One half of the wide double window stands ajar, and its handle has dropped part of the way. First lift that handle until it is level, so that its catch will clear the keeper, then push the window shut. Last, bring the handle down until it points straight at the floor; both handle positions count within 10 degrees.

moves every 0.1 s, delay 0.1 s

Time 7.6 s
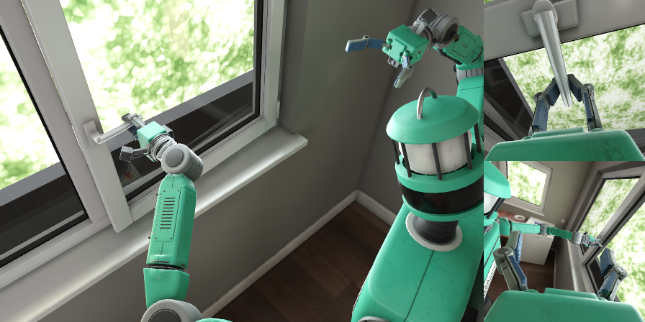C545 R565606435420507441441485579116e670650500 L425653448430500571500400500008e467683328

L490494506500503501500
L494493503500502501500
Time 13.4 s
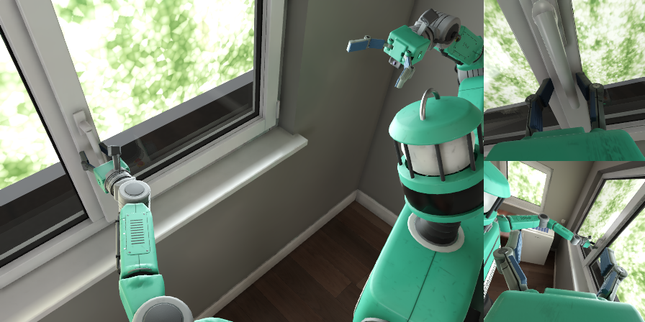C545 R566606434420507441441485579116e670650500 L400674440435500576576504565041e465668319

L511497486500500499540
L518496478501500499540
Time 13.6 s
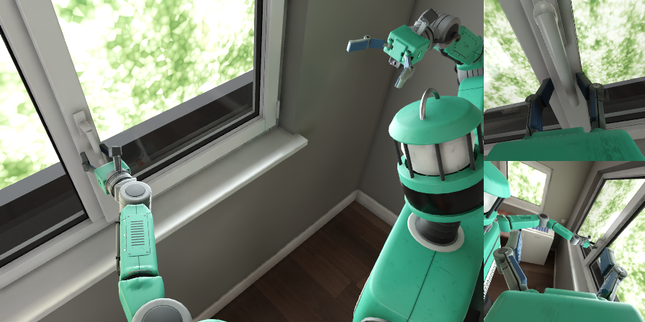C545 R566606435420507441441485579116e670650500 L401674439435500576576504565041e465667318

L525494472501500499540
L530491466501500499540e499489464
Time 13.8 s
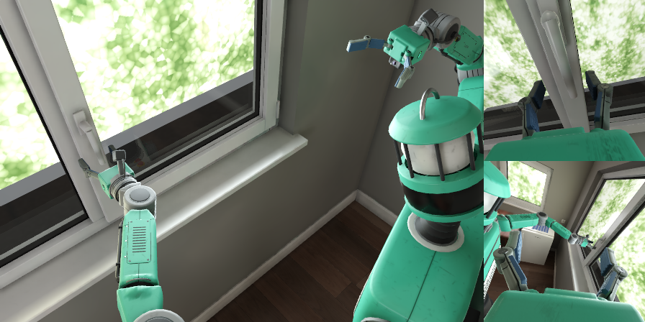C545 R566606434420507441441485579116e670650500 L406673434435500576576502565080e464666312

L532487463501500499535
L531485464
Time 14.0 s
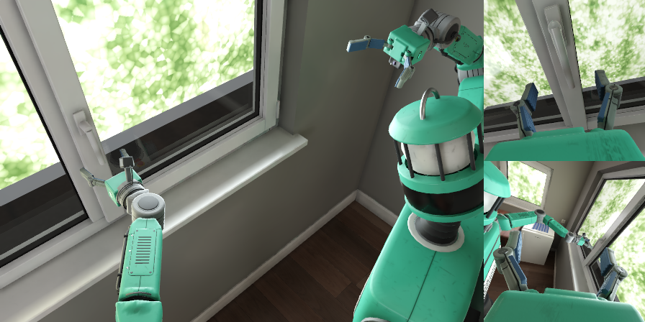C545 R566606434420507441441485579116e670650500 L412671427435500576576502565103e463664304

L528485469
L520487478501500499500
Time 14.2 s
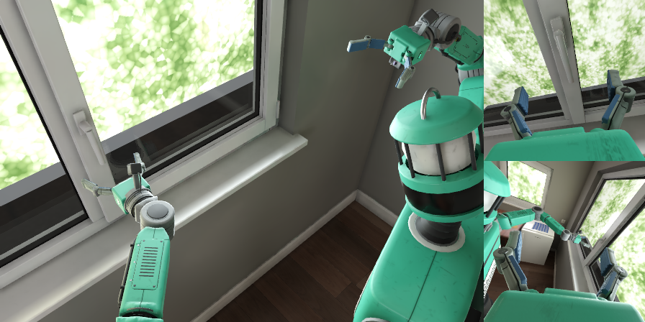C545 R566606434420507441441485579116e670650500 L419668419435500576576501565116e464662295

L513490485
L507494492
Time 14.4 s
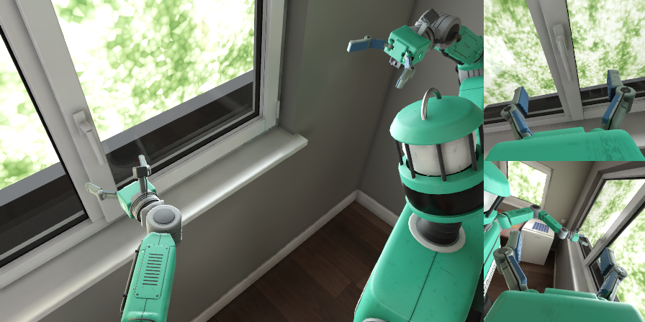C545 R566606434420507441441485579116e670650500 L423666415435500576576500565116e465660290

hold
hold
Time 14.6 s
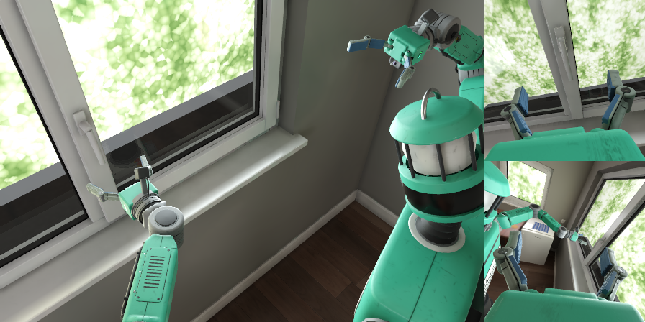C545 R566606434420507441441485579116e670650500 L424665414435500576576500565116e465659288

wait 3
L501498499
L501498500
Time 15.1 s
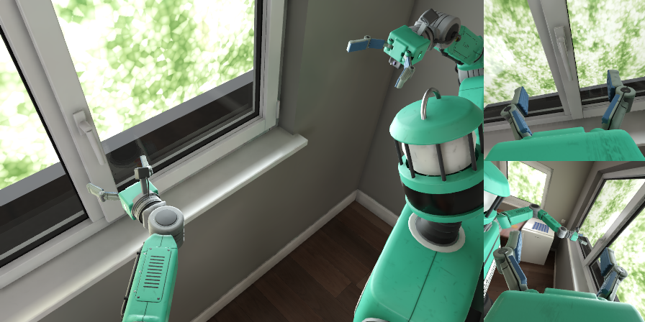C545 R566606434420507441441485579116e670650500 L423665414435500576576500565116e465659288

hold
hold
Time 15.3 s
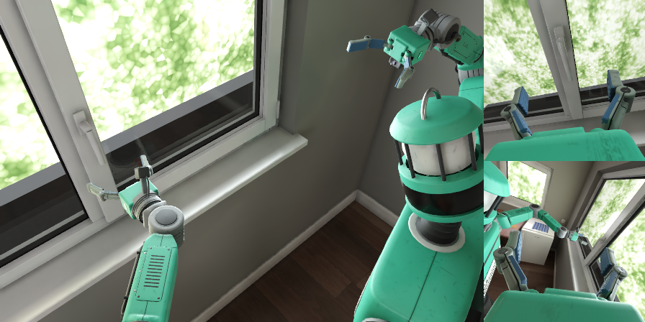C545 R566606434420507441441485579116e670650500 L424665414435500576576500565116e465659288

hold
hold
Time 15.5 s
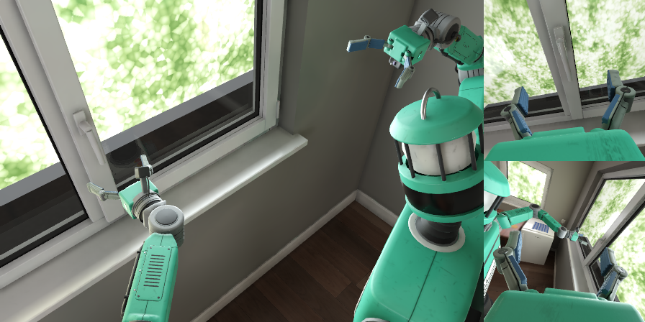C545 R566606434420507441441485579116e670650500 L424665414435500576576500565116e465659288

hold
hold
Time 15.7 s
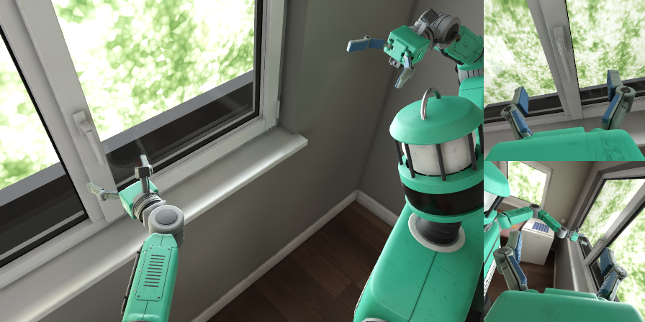C545 R566606434420507441441485579116e670650500 L424665414435500576576500565116e465659288

hold
hold
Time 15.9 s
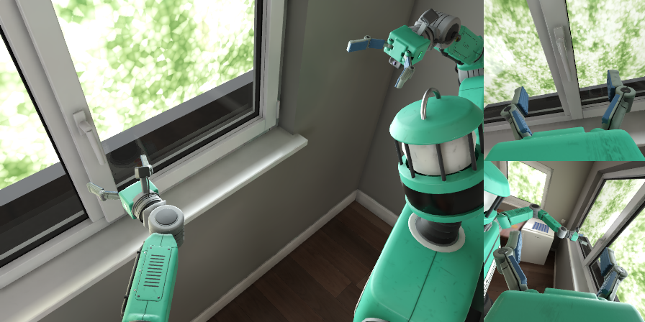C545 R566606434420507441441485579116e670650500 L424665414435500576576500565116e465659288

hold
